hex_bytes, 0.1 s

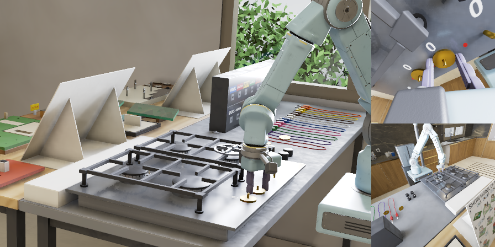R 196 524 1506, 0 100 1, 83 0 55, 40. Base. Camera 585, 1 23 97, 100 -5 0

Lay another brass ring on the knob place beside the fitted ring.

8008008008008008004D7800800800
